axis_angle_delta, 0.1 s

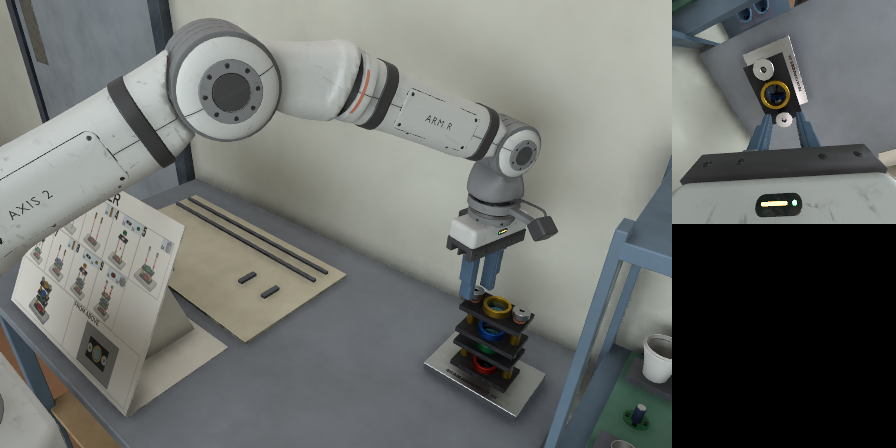R 694 -316 164, -2 0 -100, -96 28 2, 34. Base. Camera 93 -557 629, 65 57 -51, 66 -75 0

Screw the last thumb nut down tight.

position: 0.0 0.1 1.2; rotation: 0.43 0.26 0.86 0.1
base: 0.0 0.0 0.0
